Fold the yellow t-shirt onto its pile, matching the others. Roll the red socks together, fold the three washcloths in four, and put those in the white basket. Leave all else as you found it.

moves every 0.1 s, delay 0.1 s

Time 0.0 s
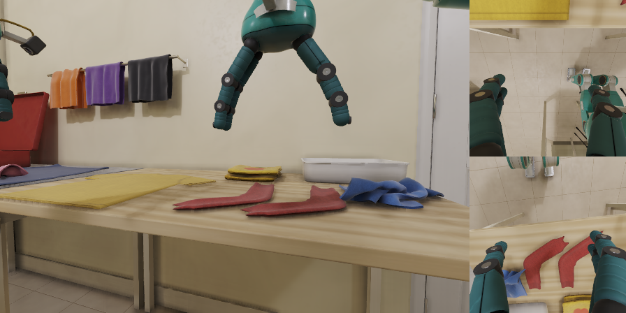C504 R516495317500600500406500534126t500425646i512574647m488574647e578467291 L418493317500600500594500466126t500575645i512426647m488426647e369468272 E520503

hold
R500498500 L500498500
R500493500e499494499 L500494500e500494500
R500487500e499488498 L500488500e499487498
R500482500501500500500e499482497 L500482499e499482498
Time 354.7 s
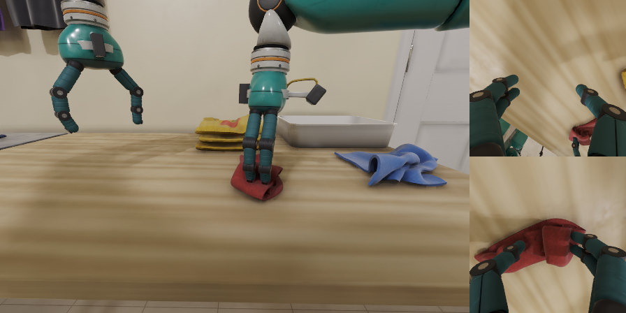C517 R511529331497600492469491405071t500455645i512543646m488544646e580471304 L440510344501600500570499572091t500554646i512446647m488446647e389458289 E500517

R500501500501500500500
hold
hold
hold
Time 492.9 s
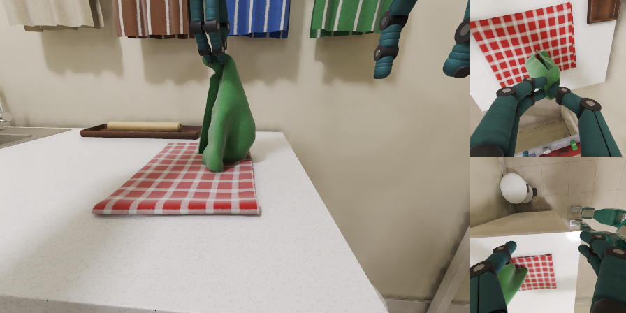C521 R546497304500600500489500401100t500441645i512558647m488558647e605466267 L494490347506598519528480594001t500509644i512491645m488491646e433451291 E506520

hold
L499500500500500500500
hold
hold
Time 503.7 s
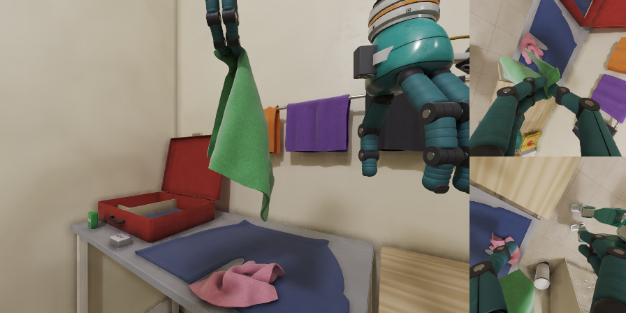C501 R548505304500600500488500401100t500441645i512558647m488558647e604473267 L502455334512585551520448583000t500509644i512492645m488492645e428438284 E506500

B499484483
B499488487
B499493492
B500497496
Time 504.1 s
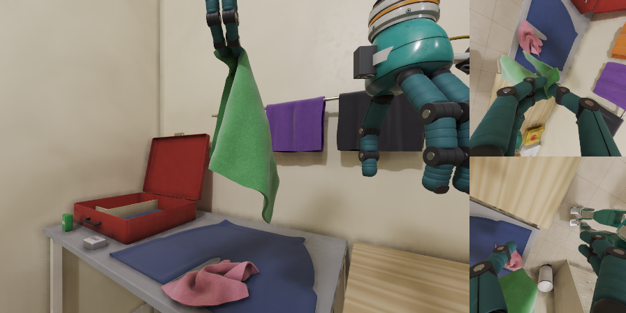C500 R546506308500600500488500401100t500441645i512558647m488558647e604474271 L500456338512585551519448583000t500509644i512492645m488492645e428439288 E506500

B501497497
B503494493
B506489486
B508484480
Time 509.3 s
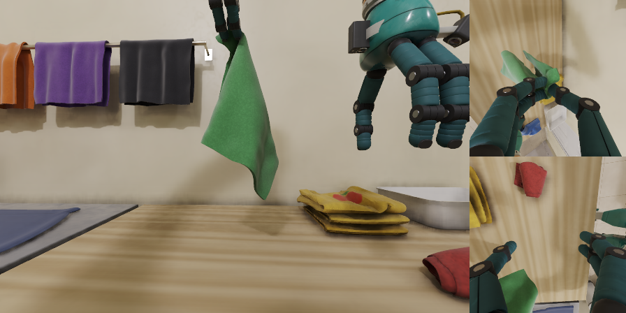C500 R546492310500600500489500401100t500441645i512558647m488558647e609466286 L499442339511585551518448583000t500508644i512492645m488492645e430433306 E506500

hold
hold
hold
hold
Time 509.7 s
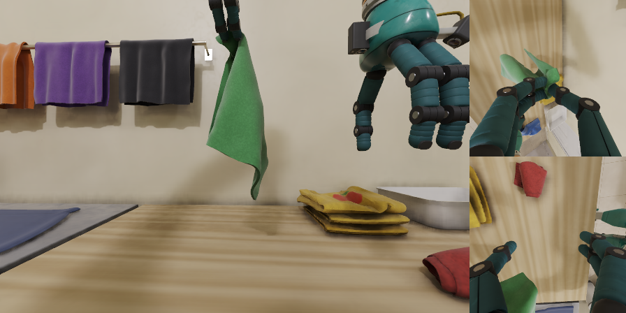C500 R546492310500600500490500401100t500441645i512558647m488558647e608466286 L499442339511585551518448583000t500508644i512492645m488492645e430433306 E506500

hold
hold
hold
L500500500
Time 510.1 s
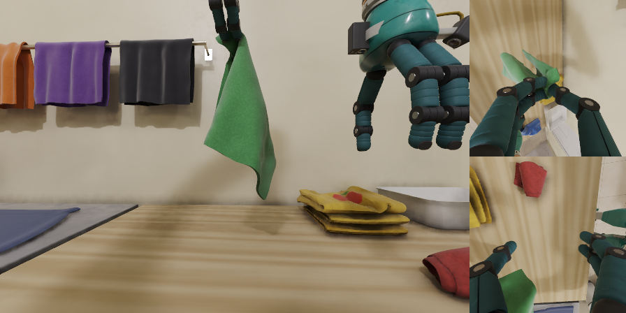C500 R546492310500600500490500401100t500441645i512558647m488558647e608466286 L499442339511585551518448583000t500508644i512492645m488492645e430433306 E506500

hold
hold
hold
hold
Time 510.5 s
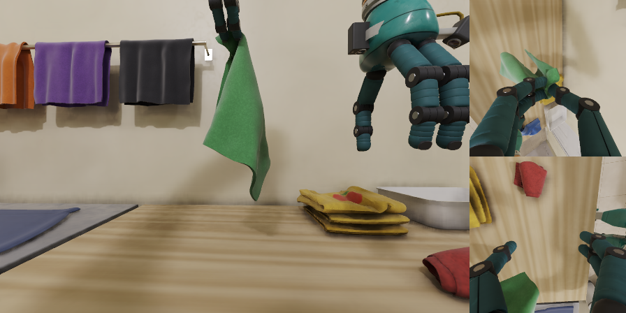C500 R546492310500600500490500401100t500441645i512558647m488558647e608466286 L499442339511585551518448583000t500508644i512492645m488492645e430433306 E506500

hold
hold
hold
hold
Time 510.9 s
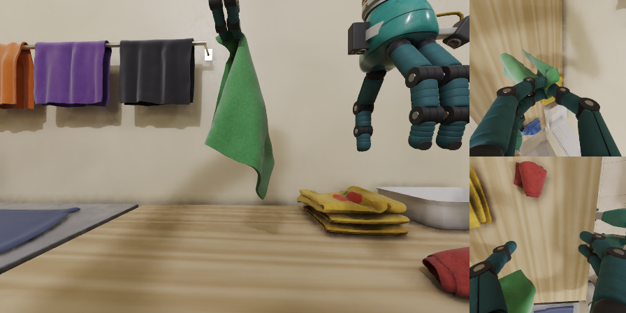C500 R546492310500600500490500401100t500441645i512558647m488558647e608466286 L499442339511585551518448583000t500508644i512492645m488492645e430433306 E506500

hold
hold
hold
hold
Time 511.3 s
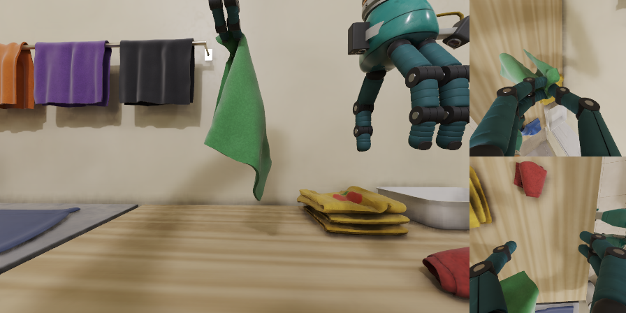C500 R546492310500600500490500401100t500441645i512558647m488558647e608466286 L499442339511585551518448583000t500508644i512492645m488492645e430433306 E506500

hold
hold
hold
hold
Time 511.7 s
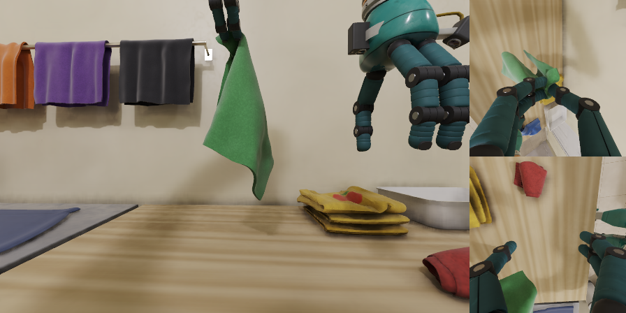C500 R546492310500600500490500401100t500441645i512558647m488558647e608466286 L499442339511585551518448583000t500508644i512492645m488492645e430433306 E506500

hold
hold
hold
hold
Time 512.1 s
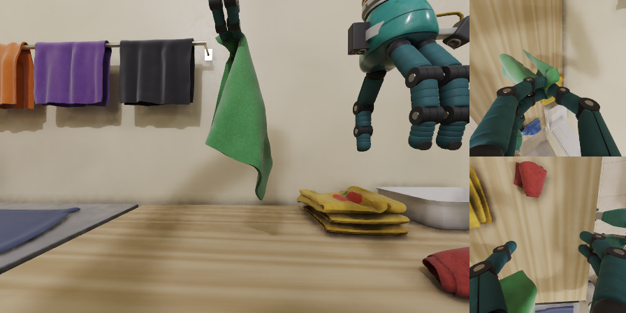C500 R546492310500600500490500401100t500441645i512558647m488558647e608466286 L499442339511585551518448583000t500508644i512492645m488492645e430433306 E506500

hold
hold
hold
hold
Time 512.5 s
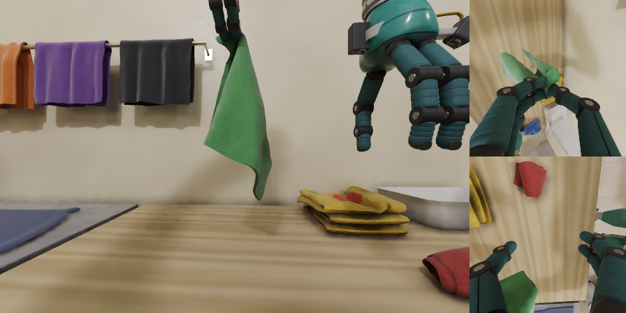C500 R546492310500600500490500401100t500441645i512558647m488558647e608466286 L499442339511585551518448583000t500508644i512492645m488492645e430433306 E506500

hold
hold
hold
hold
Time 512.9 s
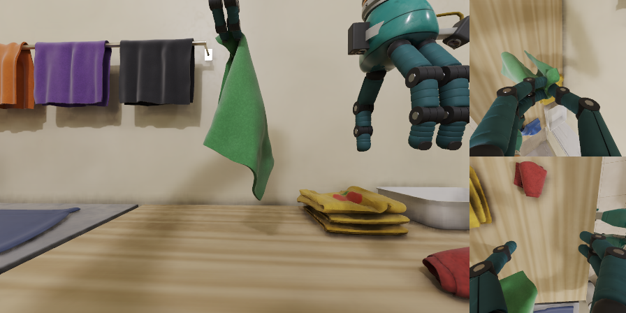C500 R546492310500600500490500401100t500441645i512558647m488558647e608466286 L499442339511585551518448583000t500508644i512492645m488492645e430433306 E506500

hold
hold
hold
hold
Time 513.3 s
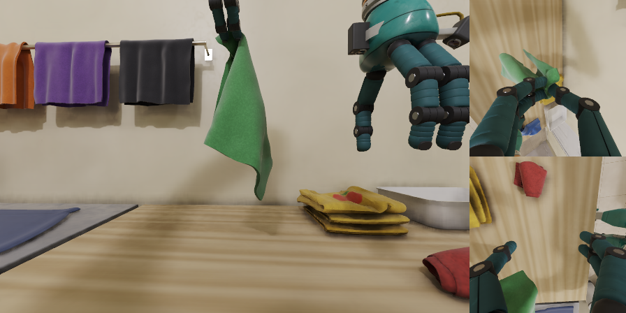C500 R546492310500600500490500401100t500441645i512558647m488558647e608466286 L499442339511585551518448583000t500508644i512492645m488492645e430433306 E506500

hold
hold
hold
hold
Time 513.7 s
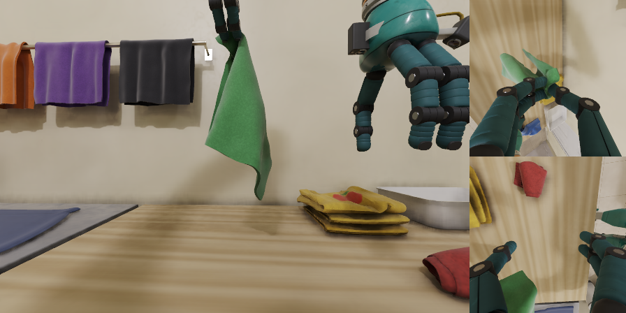C500 R546492310500600500490500401100t500441645i512558647m488558647e608466286 L499442339511585551518448583000t500508644i512492645m488492645e430433306 E506500

hold
hold
hold
hold
hold
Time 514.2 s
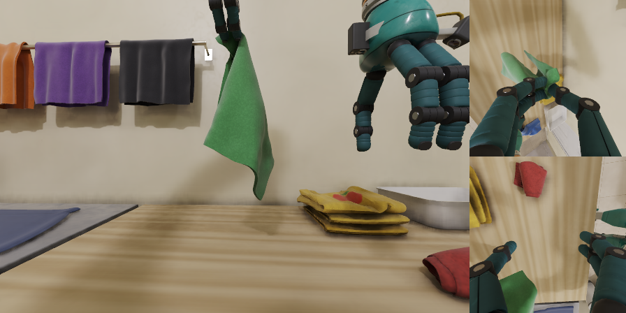C500 R546492310500600500490500401100t500441645i512558647m488558647e608466286 L499442339511585551518448583000t500508644i512492645m488492645e430433306 E506500

hold
hold
hold
hold
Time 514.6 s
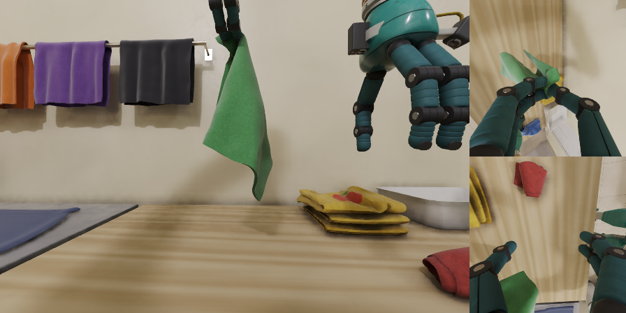C500 R546492310500600500490500401100t500441645i512558647m488558647e608466286 L499442339511585551518448583000t500508644i512492645m488492645e430433306 E506500

hold
hold
hold
hold
hold
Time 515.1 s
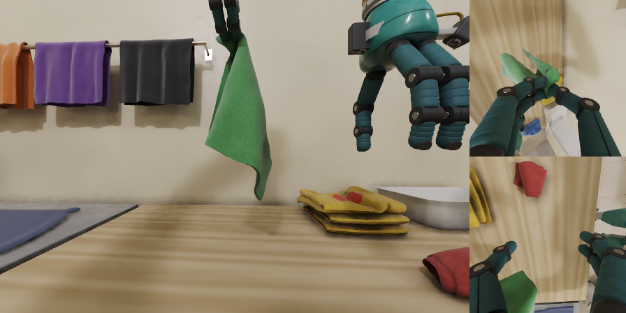C500 R546492310500600500490500401100t500441645i512558647m488558647e608466286 L499442339511585551518448583000t500508644i512492645m488492645e430433306 E506500

hold
hold
hold
hold
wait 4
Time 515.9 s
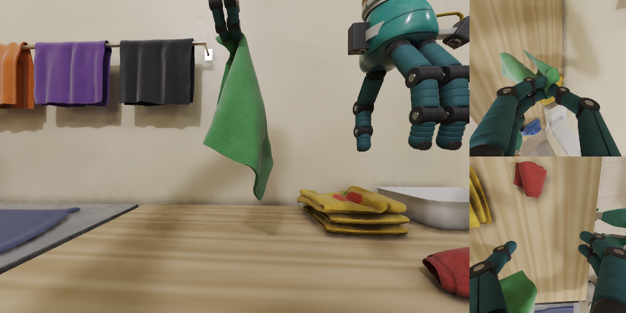C500 R546492310500600500490500401100t500441645i512558647m488558647e608466286 L499442339511585551518448583000t500508644i512492645m488492645e430433306 E506500

hold
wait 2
Rt500501500i500498500m500498500 L500500500500499499500
R500500501500501501500t500510500i500490500m500490500e503494497 Le497496498
R499500501501501502500t500512500i500488500m500488500e505492495 L501501500500498498500
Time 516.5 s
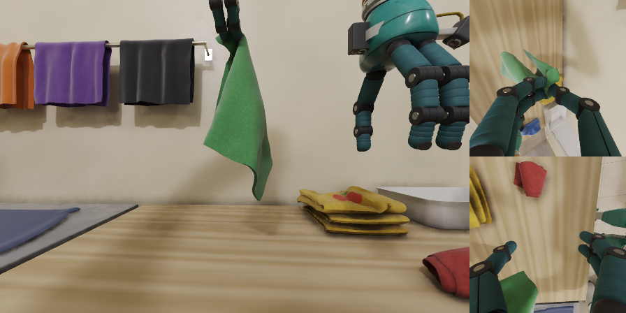C500 R546492310500600500489500401099t500441645i512557646m488557646e608466286 L499442339511585551517448584000t500508644i512492645m488492645e430433306 E506500

R500500501502501503500i500488500m500488500e507493494 L501500500499496498500e497494497
R500501501502501503500t500506500i500488500m500488500e508495493 L501501501499495498500
R500501501502502504500t500504500i500495500m500495500e508495492 L501500501499494496500e497494496
R499501502502503505500t500505500i500495500m500495500e510496491 L502503501498493496500e496492495
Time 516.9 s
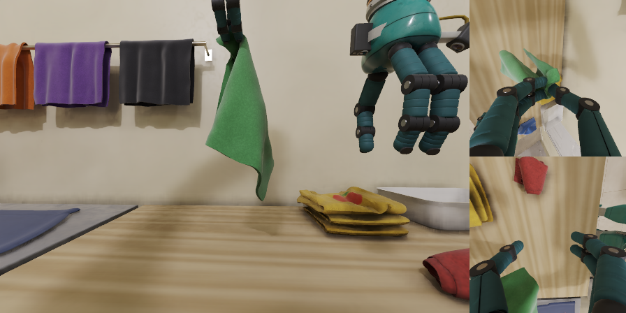C499 R545496309495600503488502401073t500453646i512542647m488543647e611467283 L499446338511585551510448585000t500508644i512492645m488492645e428434303 E506500

R499500502503503506500t500507500i500497500m500496500 L501501501498492495500e497489494
R500501502504503507500t500498500m500497500 L502502502497491494500e497491494
R499502503504503508500t500504500i500492500m500492500e512501488 L502502502497490494500
R499502504504504508500t500502500i500499500m500499500 L502502502497489494500
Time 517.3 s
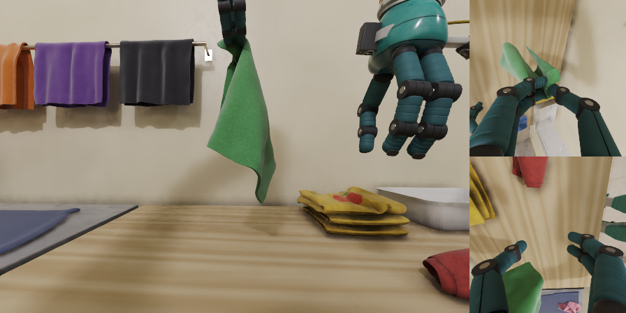C499 R544496310486599508483506402065t500456646i512539647m488539647e615466279 L500447338511586549494451587000t500508644i512492645m488492645e427430300 E506500

R499501504505504509500t500509499i500495499m500495499 L503502502497488493500
R499502503505504509500t500503500i500502500m500502500 L503503502497488493500
R500502503505504509500t500501500m500502500 L503503502497488493500
R499502503504504509500e510511488 L502503502497488493500
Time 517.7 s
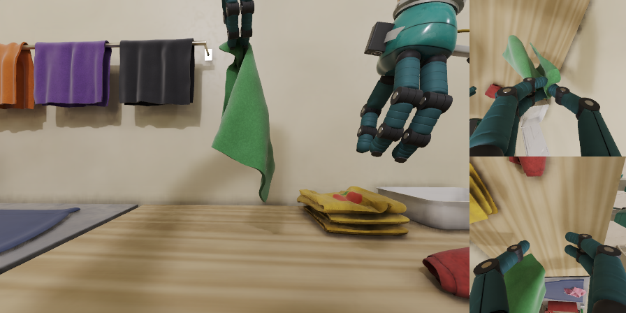C500 R544494313474595516475510404056t500462645i512536646m488536646e621464274 L501445341511587547475457587000t500508644i512492645m488492645e429427303 E506500

R499502503504504508500 L502503502497488493500
R499502504505504508500 L502503502497488493500
R499502503505504509500 L502504502497488493500
R499502503505504509500 L503503502498488493500
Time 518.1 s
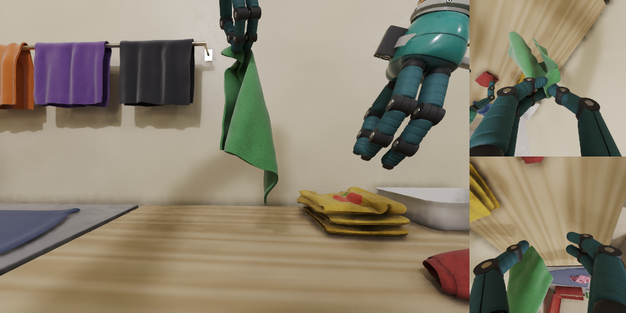C499 R543498314463590524469513406059t500461645i512537647m488537646e625471267 L502450340512588545454464581000t500508644i512492645m488492645e429431301 E506500

R499502503505504509500 L503502502497488493500
R499502503504504509500 L502502502497488493500
R499502504504503509500 L502503502497488493500
R499502504505504508500 L502503502497488493500
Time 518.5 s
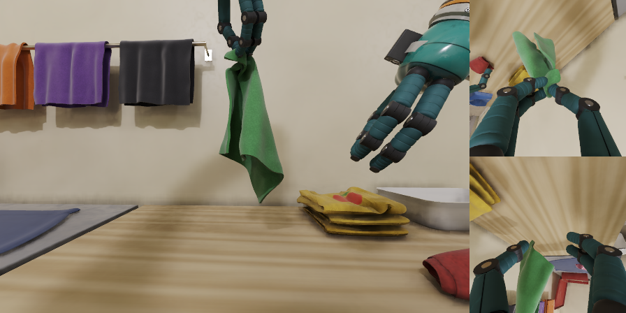C499 R542498315453582533461514409059t500461645i512537647m488537646e630473260 L503451341513589544436473572000t500508644i512492645m488491645e429432302 E506500

R499502503505504508500 L503503502497488493500
R499502503505504509500 L503502502497488493500
R499503503505504509500 L502502502497488494500
R498502503505504509500 L502503502497487494500
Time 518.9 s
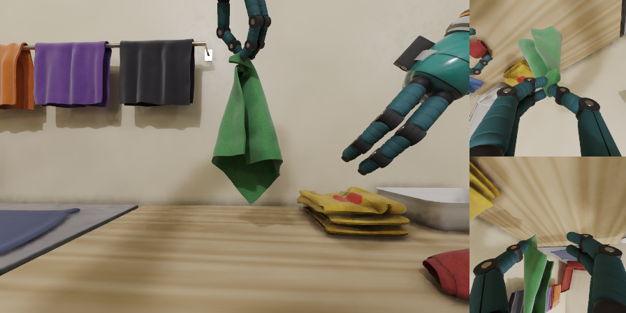C499 R541499317445573542453515413059t500461645i512537647m488537646e633475254 L504452342515589543422484560000t500508644i512492645m488492645e430433302 E506500

R498502503504504509500 L502503502497487493500
R499503503504504509500 L502503502497488493500
R499503504505504508500 L502503502497488493500
R498502504505504508500 L502503502497488493500
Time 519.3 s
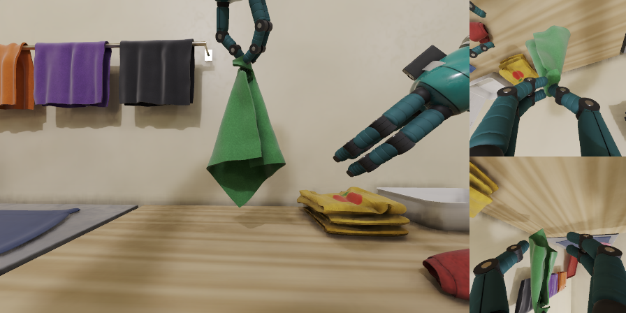C499 R541500319439562550446514417059t500461645i512537647m488537646e636476247 L505453343516590541411495545000t500508644i512493645m488492645e430434303 E506500

R498502503505504509500 L502502502498488493500
R499503504505504509500 L502502502498488493500
R499503503505504509500 L503503502497488493500
R498502503504504509500 L503503502497488493500
